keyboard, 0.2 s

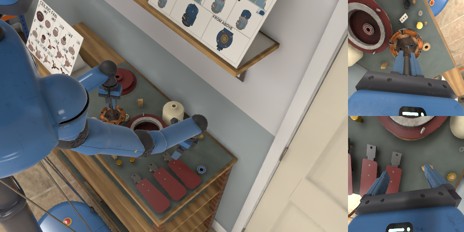R 112 1395 945, -27 96 11, 40 0 92, 94. L -201 1305 1105, 0 100 0, -99 0 14, 17. Base. Camera 2284, 5 78 63, 100 -6 0

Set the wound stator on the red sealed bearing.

L> d42 r6 s10 x16
